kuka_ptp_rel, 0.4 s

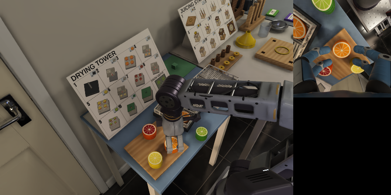R joints -17 -19 124 0 74 -122, 566 80 861, 1 1 -100, -75 66 0, 53, tips 18 -35 134, 18 35 134, -18 34 134, -18 -35 134. Torso joints 79. Camera 301 393 1538, 52 -44 -73, -71 -70 -9

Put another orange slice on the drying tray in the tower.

PTP_REL {A1 0.23, A2 0.33, A3 1.12, A4 0.00, A5 -1.44, A6 -0.23}
GRIP(53.8)
